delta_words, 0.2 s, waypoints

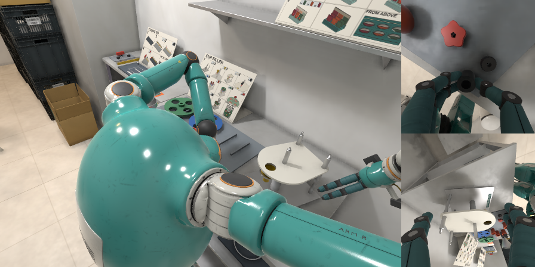R 435 498 410, -16 90 40, -93 -1 -36, 126, tips 0 -75 145, 12 74 147, -12 74 147. L 41 714 632, -1 100 0, 97 1 -24, 20, tips 0 18 144, 12 -19 146, -12 -20 146. Base. Camera 748, 3 62 79, 100 -4 0

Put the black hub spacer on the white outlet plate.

R right 0 tipaway 0t500500500i500499500m500500500 L right 0 close 15t500470484i500525489m500525489 B500500500
